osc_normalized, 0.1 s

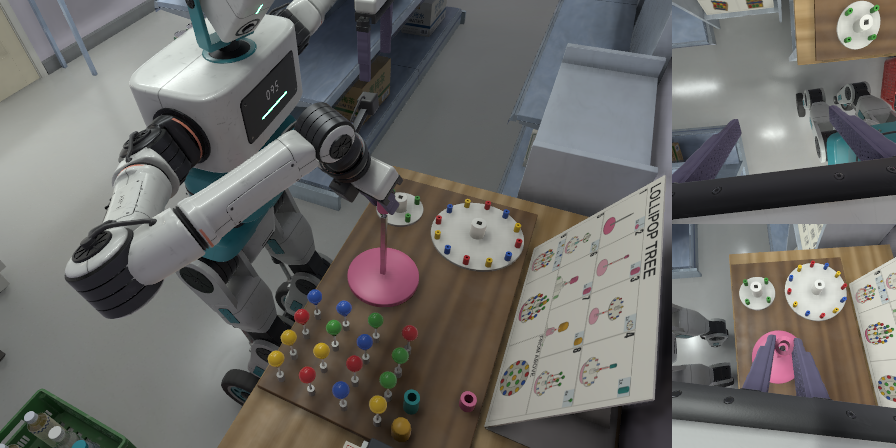R 419 -119 235, 15 48 -86, 95 -31 0, 24. L 250 299 258, 0 0 -100, 0 -100 0, 128. Base. Camera 612 -690 823, -31 61 -73, 92 40 -6

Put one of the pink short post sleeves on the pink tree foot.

[0.004, 0.004, -0.037, 0.000, 0.000, 0.000, 0.78, 0.000, 0.000, 0.000, 0.000, 0.000, 0.000, -1.00, 0.000, 0.000, 0.000]
